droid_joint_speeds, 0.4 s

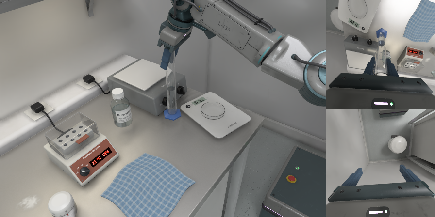R joints 48 0 68 0 -116 0, 725 -239 284, 0 0 -100, 0 100 0, 110. L joints 17 48 95 44 -92 13, 579 546 268, 31 6 -95, -17 98 0, 32. Torso joints 916. Camera 135 1076 649, 52 -58 -63, -77 -63 -5

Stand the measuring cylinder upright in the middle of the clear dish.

[0.00, 0.00, 0.00, 0.00, 0.00, 0.00, 0.00, -0.24, -0.19, 0.60, -0.19, -0.25, 0.37, 0.79, 0.000]
